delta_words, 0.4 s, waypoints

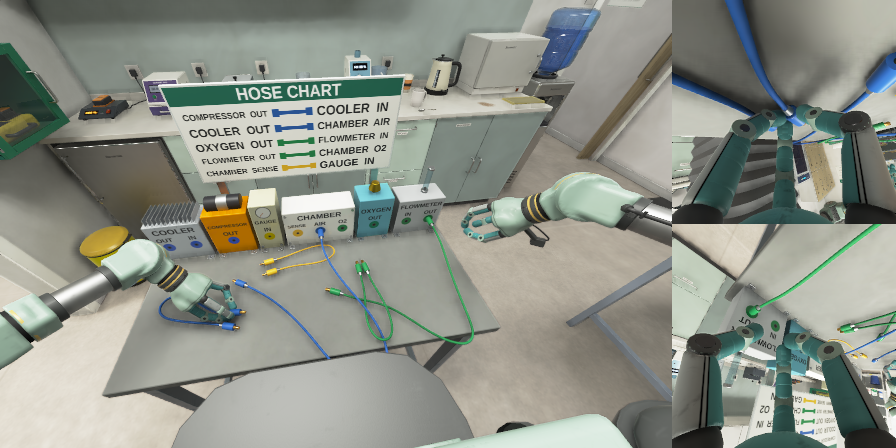R 356 458 450, -37 81 46, -87 -12 -48, 18, tips 0 -34 146, 8 4 147, -7 4 147. L -285 615 281, 57 80 -16, 10 13 99, 6, tips 0 23 144, 5 -2 147, -5 -1 147. Base. Camera 1485, 0 70 71, 100 0 0

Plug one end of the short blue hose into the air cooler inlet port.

R right 0 tipaway 0 close 1t500499500i499500500m500500500 L left 2 up 16 away 2 ccw 2 open 29t500473485i464521462m537520462 B500500500
